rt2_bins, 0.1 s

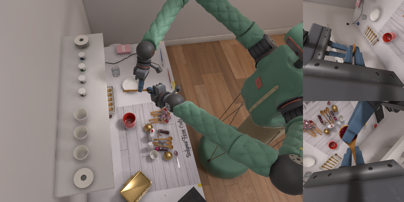R 835 -66 1326, 19 44 -88, 35 80 48, 13. L 790 -49 1328, 42 -74 -52, -8 54 -84, 7. Camera 906 576 2304, -10 -49 -86, -99 16 2

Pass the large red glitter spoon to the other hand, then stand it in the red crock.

0 128 128 128 128 128 128 184 128 128 128 128 128 128 255
